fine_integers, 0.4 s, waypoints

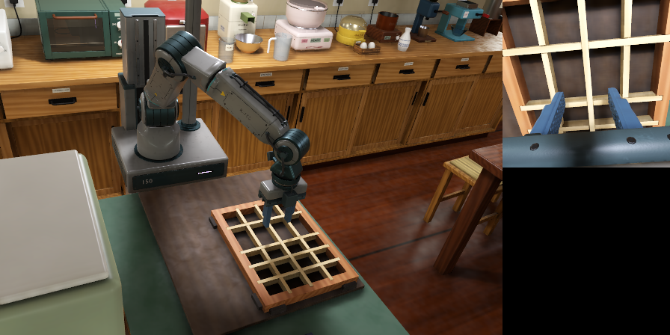R 597 174 887, 0 0 -100, -2 100 0, 54. Base. Camera 1312 -316 1627, -72 40 -56, 41 91 12
59729,17422,88743,-260,31391,-5,5362,0,0,0

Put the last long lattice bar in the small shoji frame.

52855,15207,95684,-260,31429,-4,5971,-3,0,4
